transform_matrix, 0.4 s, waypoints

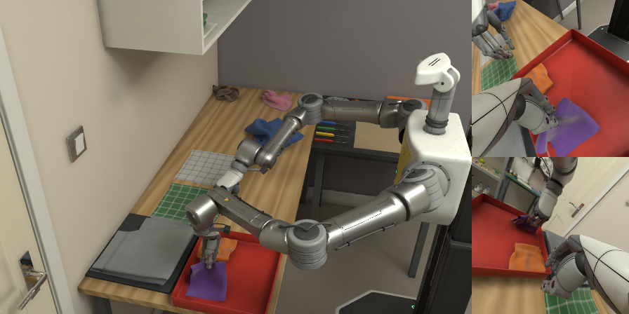R 712 109 112, 9 15 -99, 48 86 17, 27, tips 15 29 134, 25 72 135, 6 72 135, -11 73 132. L 694 362 81, 0 39 -92, 0 92 39, 0, tips 17 -40 135, 24 -55 136, 5 -54 136, -11 -52 131. Base. Camera 328 1439 1195, 21 -82 -53, -97 -25 0
right matrix: -0.874 0.478 0.086 0.712 0.486 0.862 0.147 0.109 -0.003 0.170 -0.985 0.112; gripper: 0.027; thumb: 0.015 0.029 0.134; index: 0.025 0.072 0.135; middle: 0.006 0.072 0.135; ring: -0.011 0.073 0.132
left matrix: -1.000 0.004 0.004 0.694 0.006 0.922 0.386 0.362 -0.002 0.386 -0.922 0.081; gripper: 0.000; thumb: 0.017 -0.040 0.135; index: 0.024 -0.055 0.136; middle: 0.005 -0.054 0.136; ring: -0.011 -0.052 0.131
base: 0.000 0.000 0.000

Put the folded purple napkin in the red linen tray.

right matrix: -0.874 0.478 0.086 0.713 0.486 0.862 0.147 0.109 -0.003 0.170 -0.985 0.112; gripper: 0.028; index: 0.024 0.073 0.135; middle: 0.006 0.072 0.136
left matrix: -1.000 0.007 -0.001 0.694 0.006 0.918 0.397 0.352 0.004 0.397 -0.918 0.068; thumb: 0.020 -0.071 0.121; index: 0.021 -0.036 0.128; middle: 0.005 -0.044 0.131
